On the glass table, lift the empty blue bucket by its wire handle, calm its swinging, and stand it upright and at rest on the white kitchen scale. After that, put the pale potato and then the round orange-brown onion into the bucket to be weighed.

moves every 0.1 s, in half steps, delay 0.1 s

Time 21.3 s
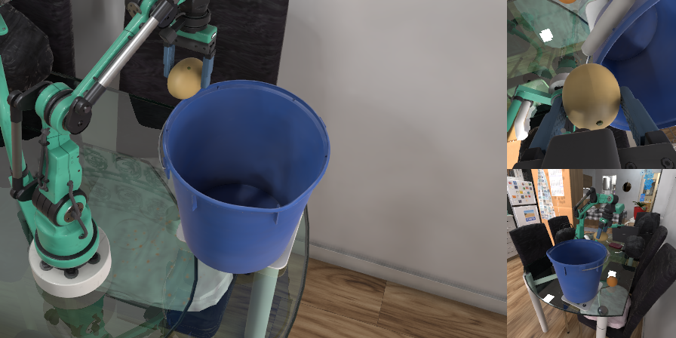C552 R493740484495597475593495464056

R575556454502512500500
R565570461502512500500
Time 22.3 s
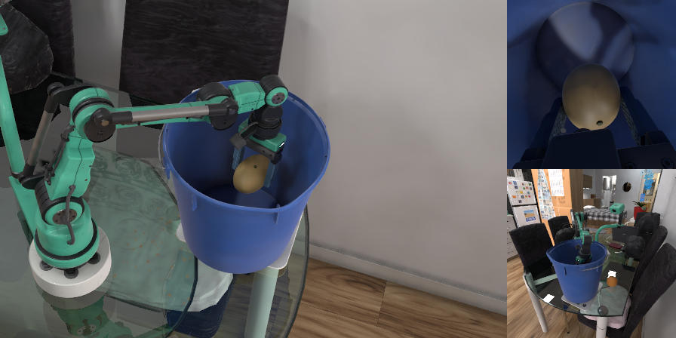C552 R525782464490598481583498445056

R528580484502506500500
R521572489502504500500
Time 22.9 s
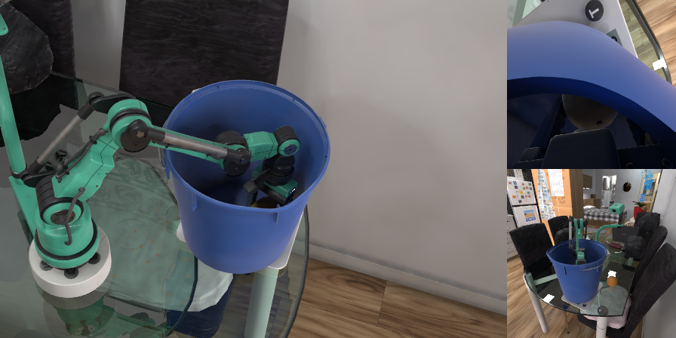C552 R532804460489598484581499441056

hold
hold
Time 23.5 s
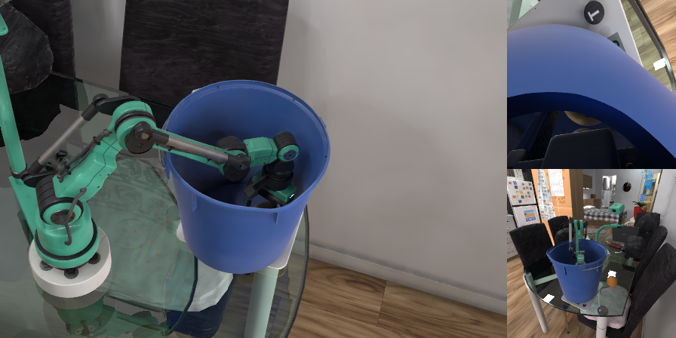C552 R532807460489598484580499440076

R500478502
R497460504
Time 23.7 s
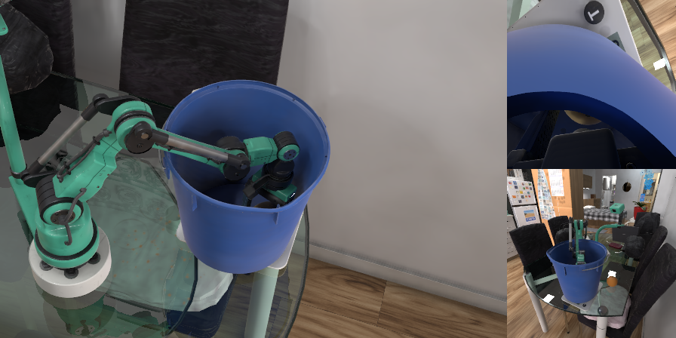C552 R532807460489598484580499440076

R491444507
R483426512502502498500
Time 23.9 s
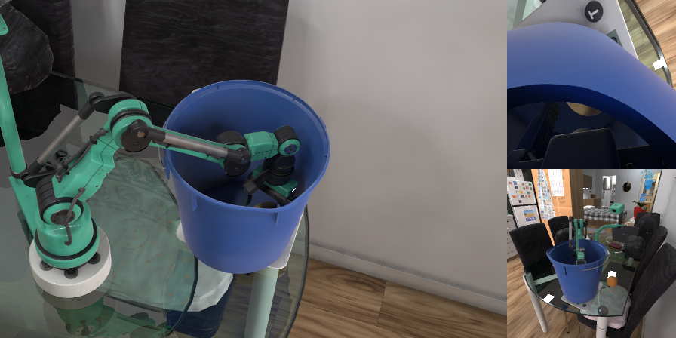C552 R532802460489598484580499440076

R476410517503506496500
R473404522503506496500
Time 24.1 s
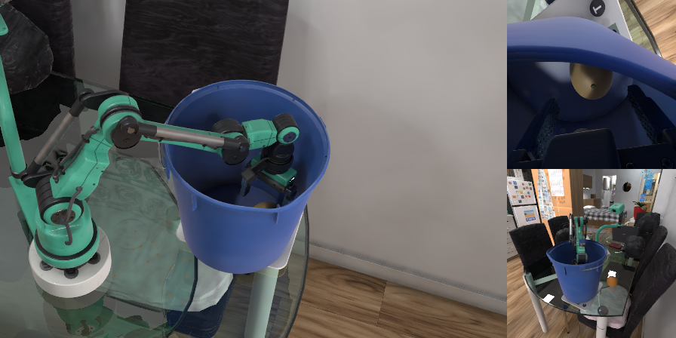C552 R531797461489598484580499440076

R475402523503506496500
R477398525505506493500
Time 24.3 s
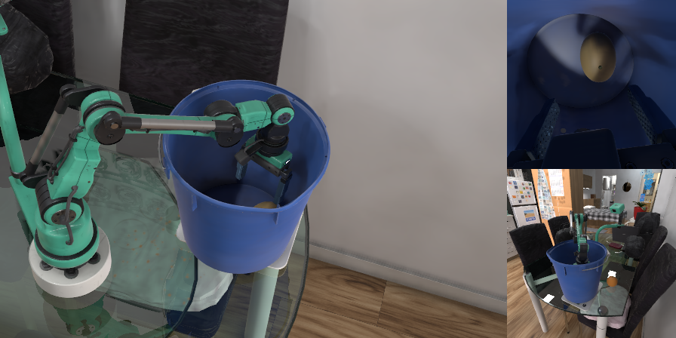C552 R527784464491599486578499438076

R479400525507506493500
R477402527507508493500
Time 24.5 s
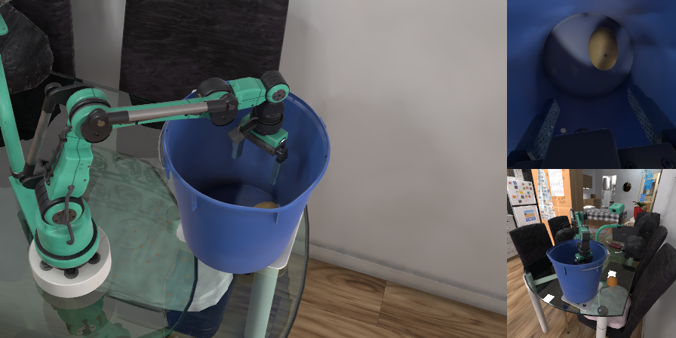C552 R525776466492599488577498436076

R476404531505508493500
R469406542507508491500
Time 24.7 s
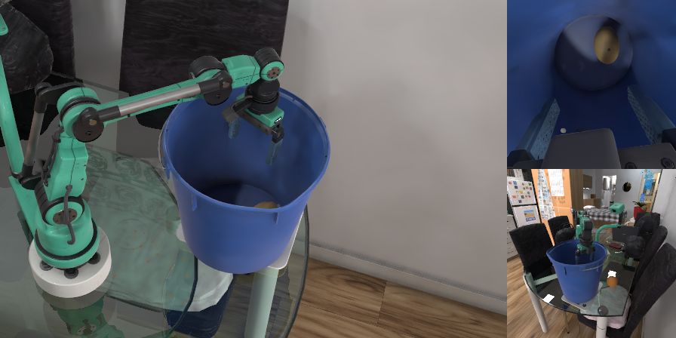C552 R523765468495599490576498435076

R465420553509510491500
R456436566509510489500
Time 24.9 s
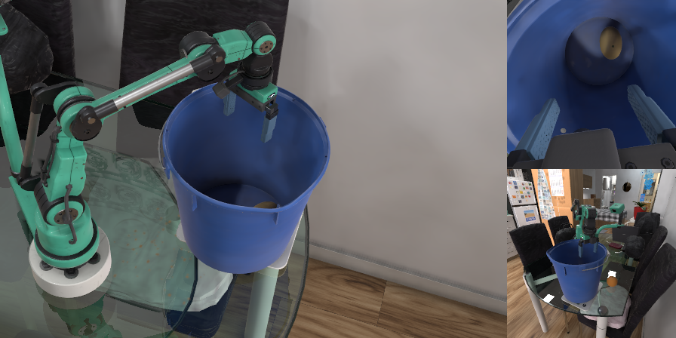C552 R519752473498600493573497432076

R452456579507510489500
R451482587507510489500
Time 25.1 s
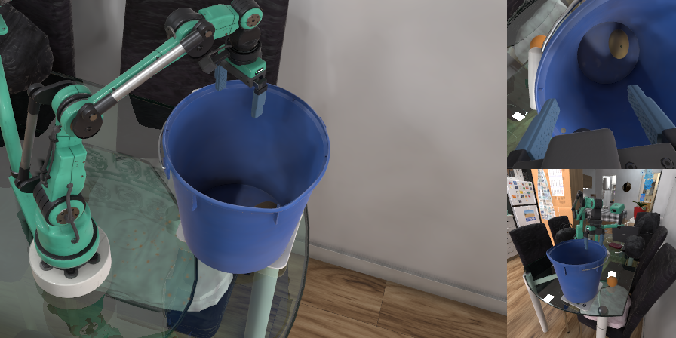C552 R514744480502600496570496429076

R451502591509510489500
R451522591509510491500
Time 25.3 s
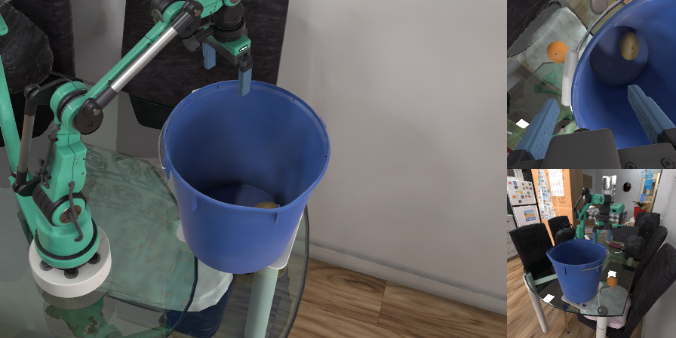C552 R510742487505600498568495427076

R455542585507510491500
R459564572507512491500
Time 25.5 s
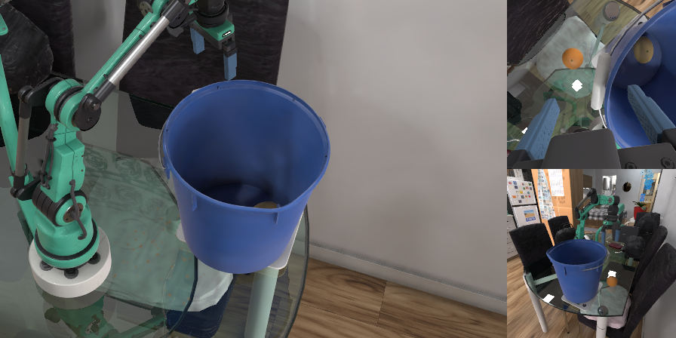C552 R505743497509600500565494424076

R469580555509512491500
R478592531507512491500
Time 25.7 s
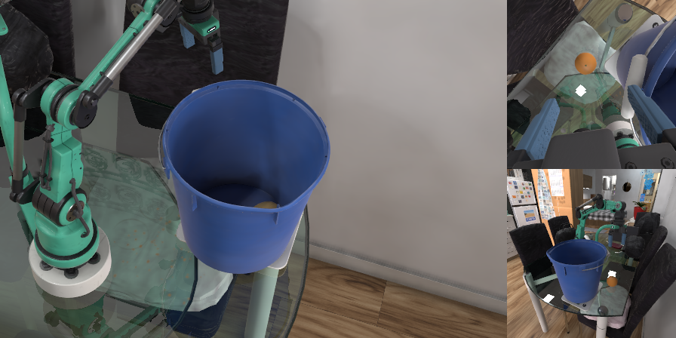C552 R499751508514599503560494420076

R483600512507514491500
R489604495507514493500
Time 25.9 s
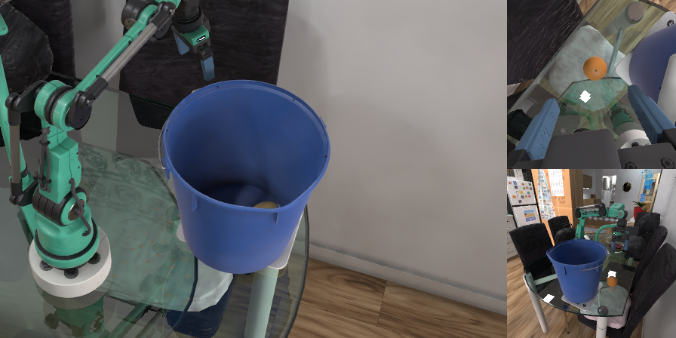C552 R496761512518598505556494418076

R494602487505512493500
R495602480505512493500
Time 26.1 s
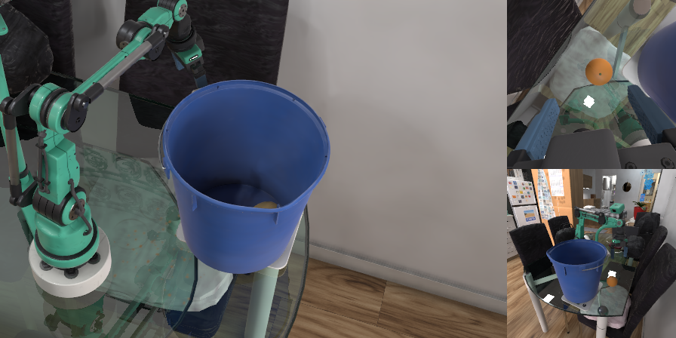C552 R495769512520598506553494415076

R497594478505510495500
R497582478503510496500
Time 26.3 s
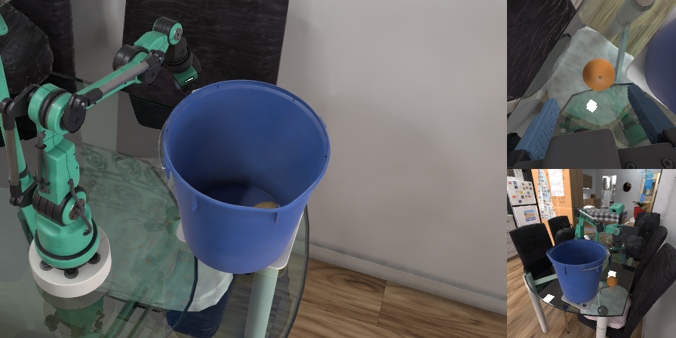C552 R495783510524597507548495412076

R497564480503508496500
R498544486
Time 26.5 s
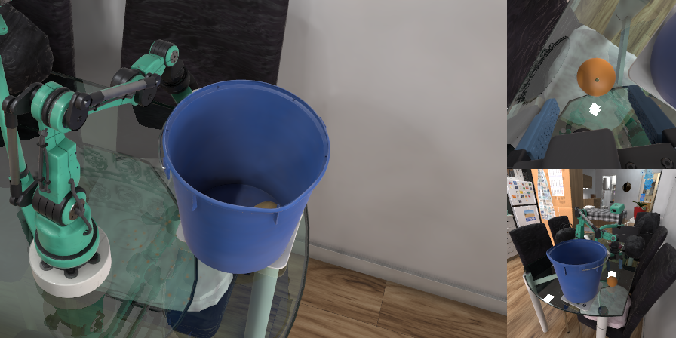C552 R494792507526596508544495410076

R499528492502504498500
R497512496
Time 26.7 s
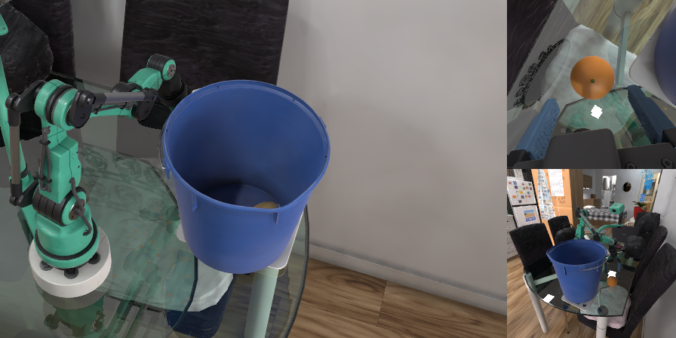C552 R494797506527596508543496410076

hold
R500500500
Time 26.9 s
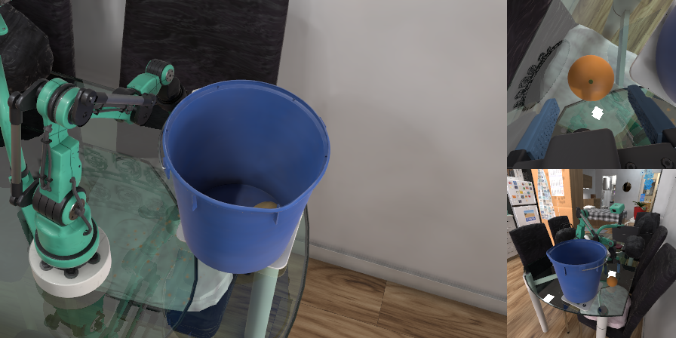C552 R494799505528596509541496409076

hold
R502502500
R504510499
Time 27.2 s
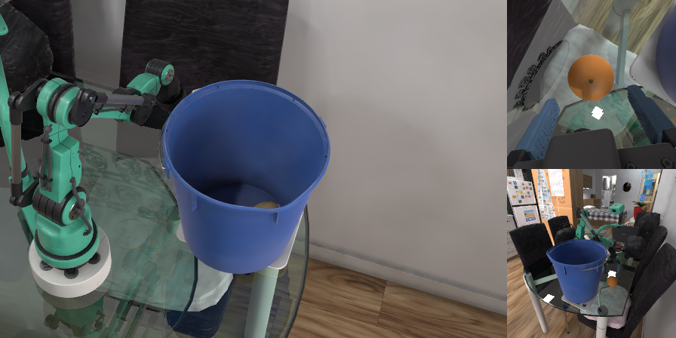C552 R494799505528596508541496409076

R506520501
R511534505
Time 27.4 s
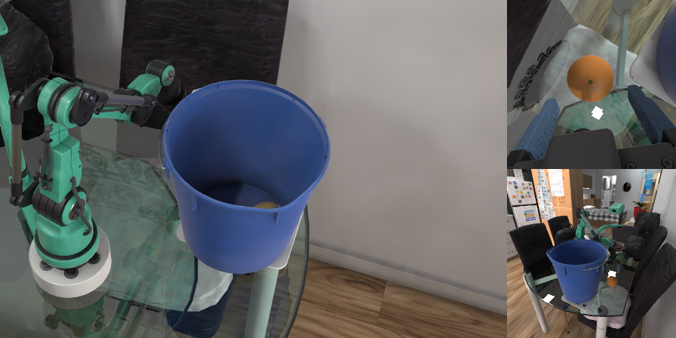C552 R494800505528596508541496409076

R513546506
R513546506
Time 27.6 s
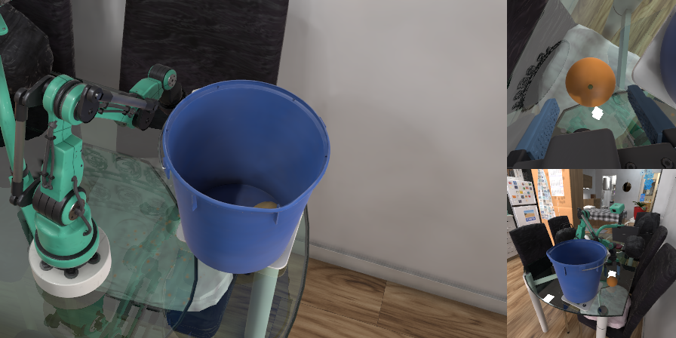C552 R495804505528596508541496409076

R513540504
R508528503
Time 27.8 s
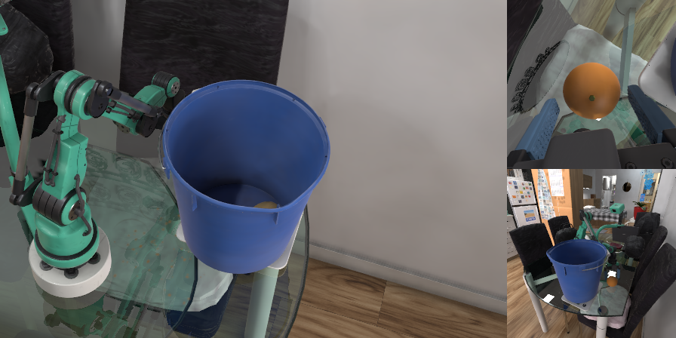C552 R497808506528596508541496409076

R504516501
R502508500
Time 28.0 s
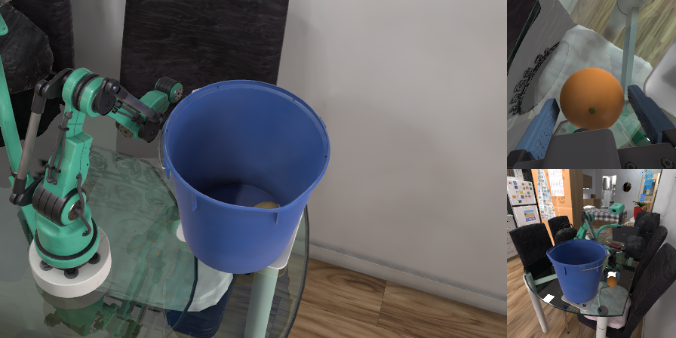C552 R498812506528596508541496409076

hold
hold
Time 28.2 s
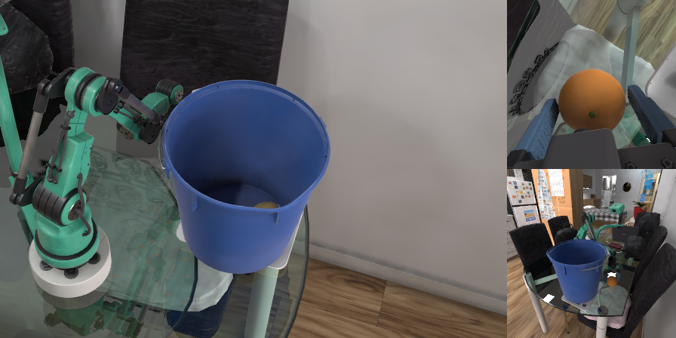C552 R498813506528596508541496409076

R500500500500500500460
R500500500500500500460
R500500500500500500460
hold
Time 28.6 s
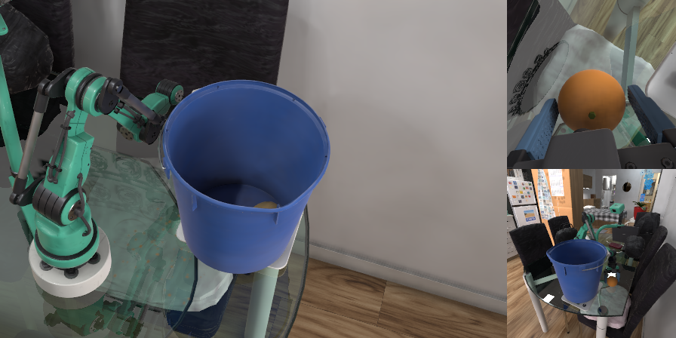C552 R498813506528596508541496409076

R500500500500500500460
R500500500500500500490
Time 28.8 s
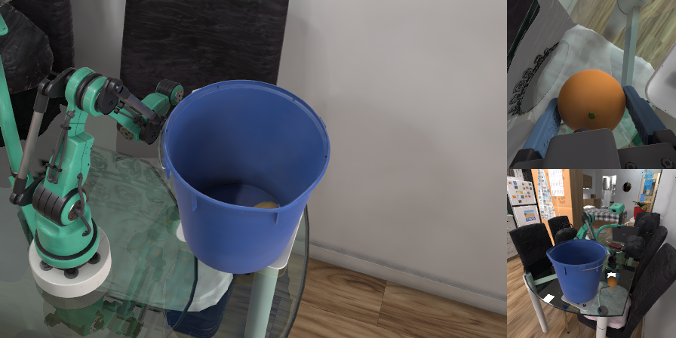C552 R498813506528596508541496409065

R500500500500500500490
R500500500500500500490
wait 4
R496488501
R492474501
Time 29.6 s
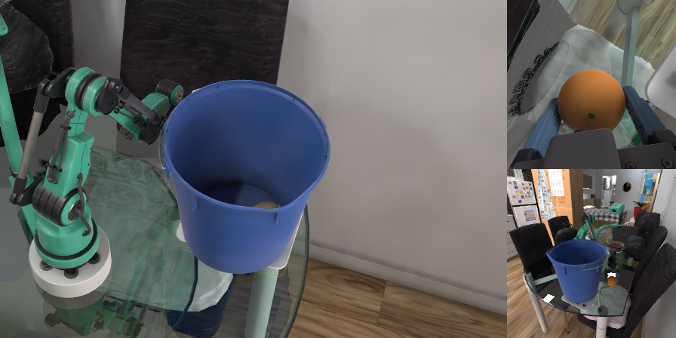C552 R498813506528596508541496409065

R484454504
R475434507498500500500
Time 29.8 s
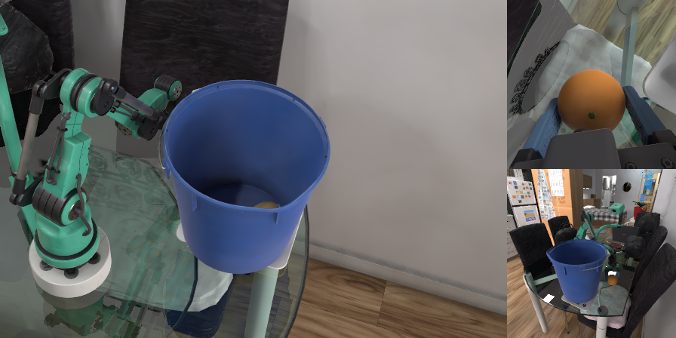C552 R497809507528596508541496409065

R465420509
R461410511498502500500
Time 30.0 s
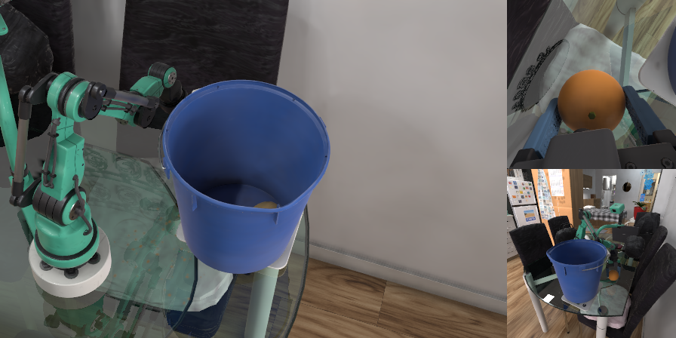C552 R495804507528596508541495409065

R463404513498504502500
R471404512497504504500
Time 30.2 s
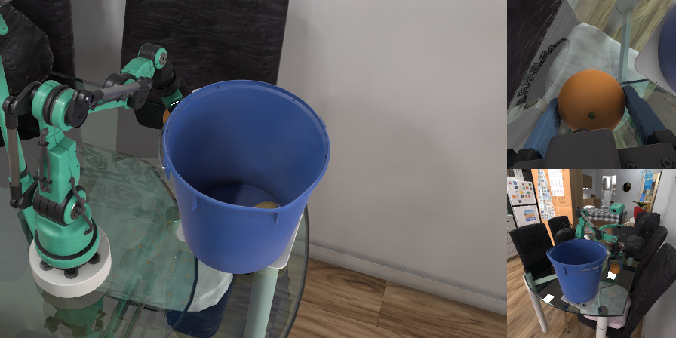C552 R489791509528596506540494409065

R483400508497504508500
R495398505497504510500
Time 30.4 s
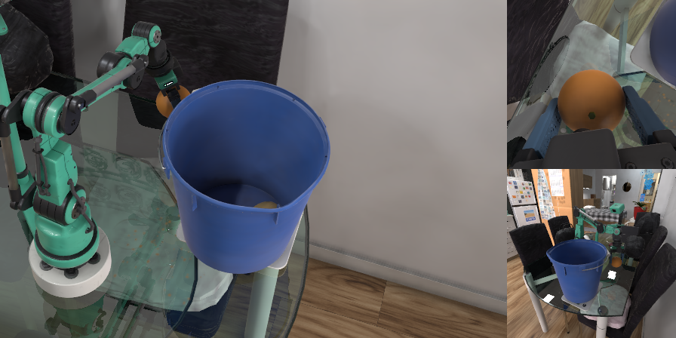C552 R487783510526596505539494408065

R505398495497504510500
R512402486497506510500
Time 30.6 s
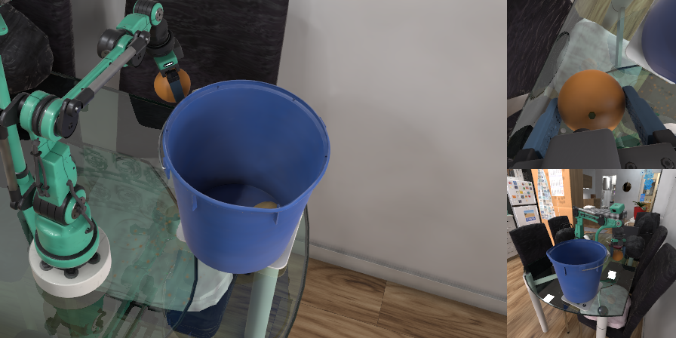C552 R486772510523597504538495408065

R519404475498506512500
R526408464498506512500
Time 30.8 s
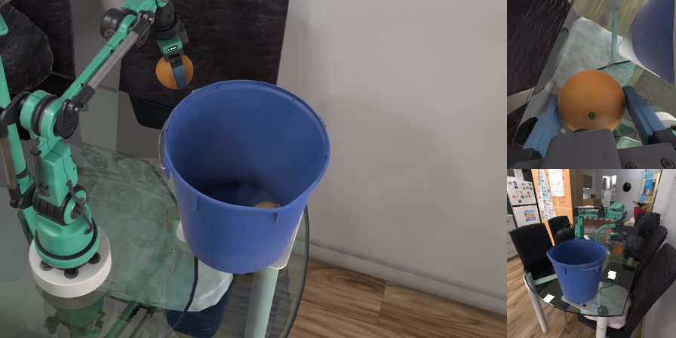C552 R488758508518598502536495407065

R532418451498508514500
R539430440498508514500
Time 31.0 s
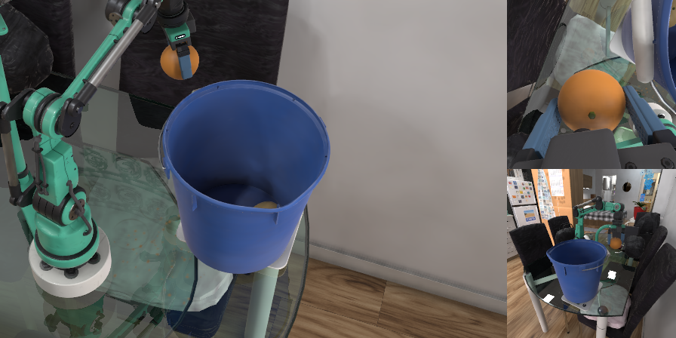C552 R490749504513599501534496406065

R545446428496508515500
R548466423496508515500
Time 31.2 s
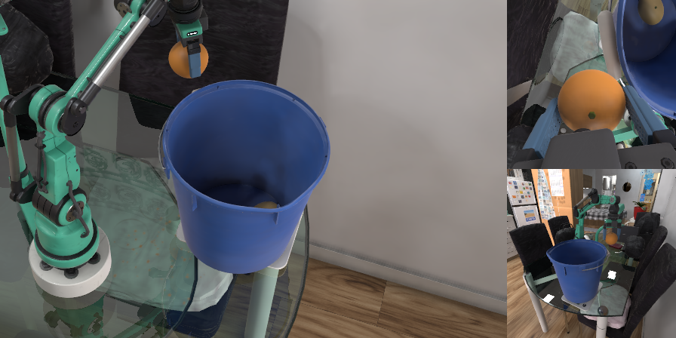C552 R494743498508600500532497405065

R554492420496510517500
R556518420494510519500
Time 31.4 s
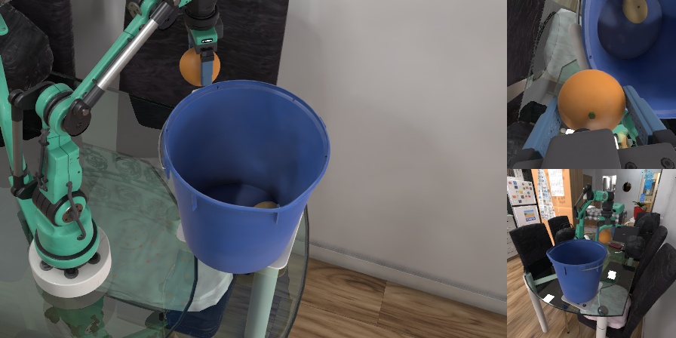C552 R499739490502600499529498404065

R552544433494508519500
R549566443496508519500
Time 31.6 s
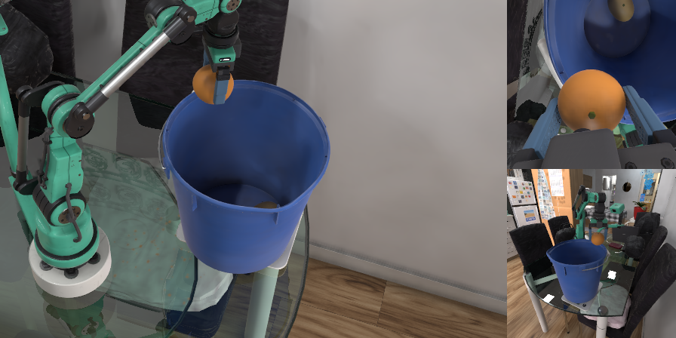C552 R506742479493600497525498403065

R541584458496508517500
R532592470496506517500
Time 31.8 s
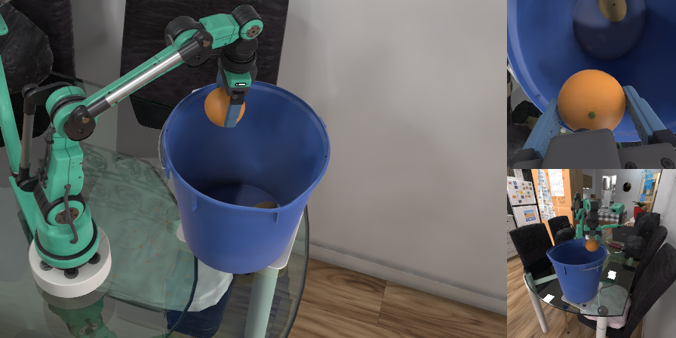C552 R511749474486599496522499402065

R525598478496506515500
R520600485498506514500
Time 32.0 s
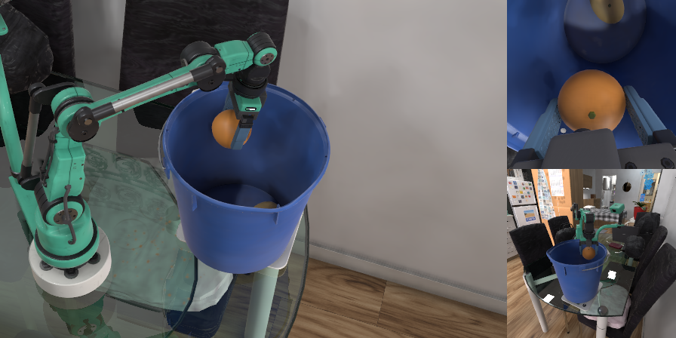C552 R514760471480598495520499402065

R515598490498504512500
R514600496498504512500
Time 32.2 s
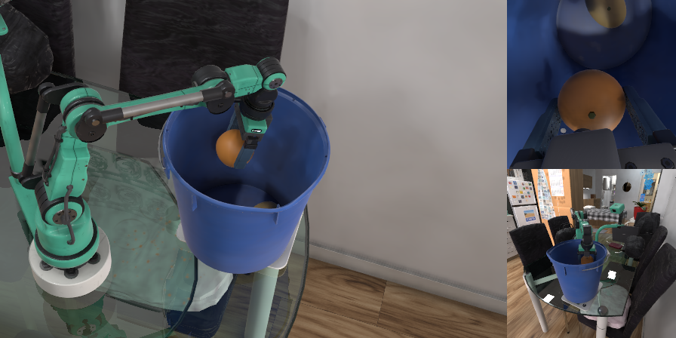C552 R515768470476597495518499402065

R512598502497504510500
R509594509499504508500
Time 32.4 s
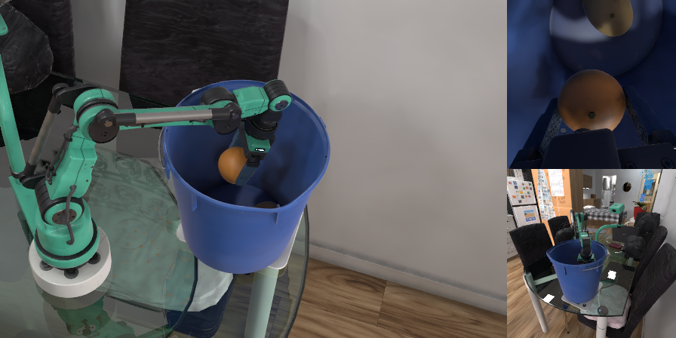C552 R517782469470595494517499401065

R506582511499502506500
R506570511499500506500
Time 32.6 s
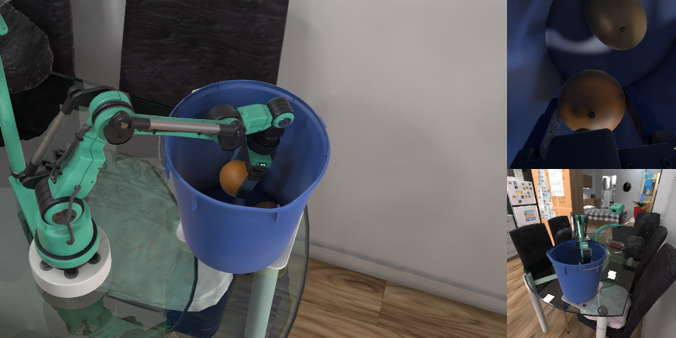C552 R518792470468594494515499401065

R503558508
R501546504
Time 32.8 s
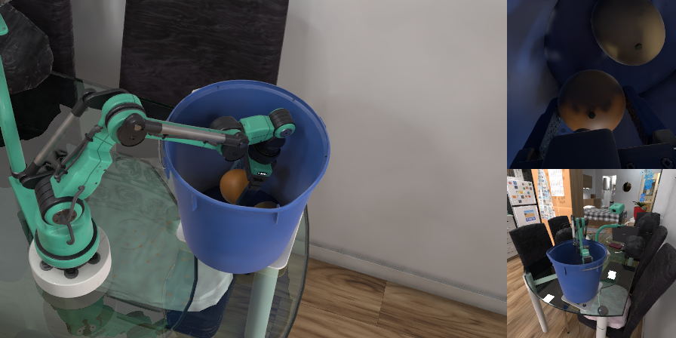C552 R519800471466594494515499401065

R500530502500502500500
R500520500500502500511
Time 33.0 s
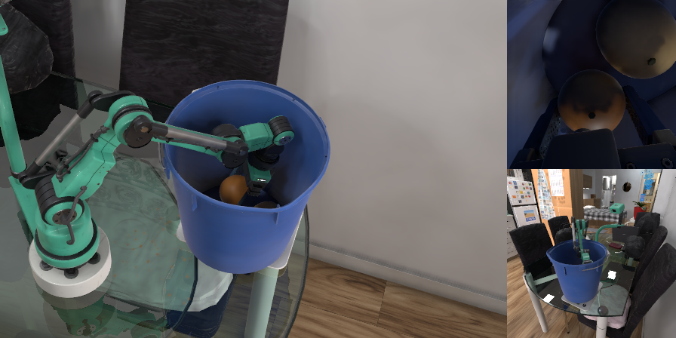C552 R518804472466594494515499401065

R500510500
R500502500
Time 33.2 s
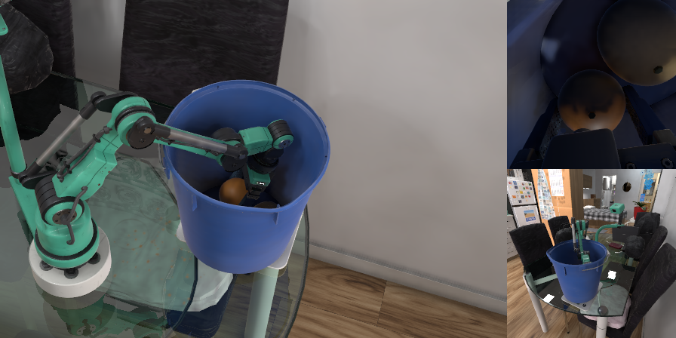C552 R518806472465594494515499401065

hold
hold
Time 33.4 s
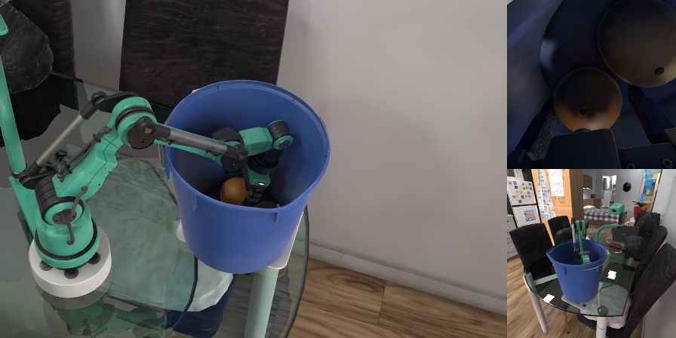C552 R518807472466594494515499401076

hold
hold
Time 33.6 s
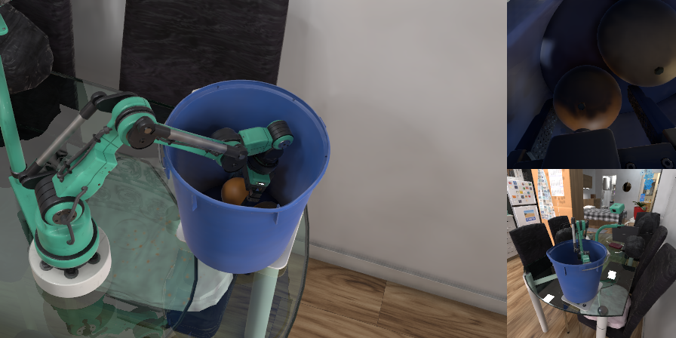C552 R518806472466594494515499401076

hold
R500490500
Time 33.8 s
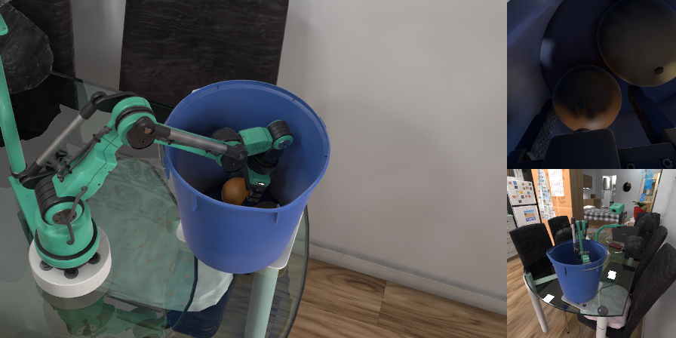C552 R518806472466594494515499401076

R502478498
R503462492
